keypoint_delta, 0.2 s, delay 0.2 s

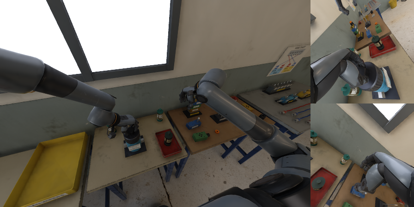R 175 380 450, 1 100 0, -30 1 95, 51, tips 17 13 123, 27 81 124, 6 81 124, -16 81 121. L -139 507 356, -1 100 5, -78 2 -63, 30, tips 17 -24 123, 25 -68 125, 6 -71 125, -14 -63 121. Base. Camera 687, 0 64 77, 100 0 0

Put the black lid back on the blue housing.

R499500501499501505502501496t500500500i500500500m500501500r500500500 L493500499510500528502501471t505460483i499522493m499518493r500500500 B500500500
